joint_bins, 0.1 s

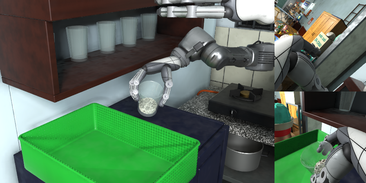R joints 87 9 -60 80 55 -53 73, 643 330 200, -13 54 -83, 87 47 17, 56, tips 12 13 134, 25 85 135, 7 87 135, -11 85 131. L joints 126 8 73 129 -52 -88 -3, 442 525 504, 99 -2 -14, -4 -99 -13, 104, tips 9 10 133, 25 -112 135, 7 -113 135, -11 -113 131. Torso joints 767. Camera 202 975 539, 56 -74 -38, -80 -60 0

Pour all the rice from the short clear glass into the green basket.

129 126 127 126 127 129 125 103 128 128 127 128 128 128 128 128 128 128 128 128 128 128 128 128 128 128 128 255 128 128 128 128 128 128 128 128 128 128 128 128 128
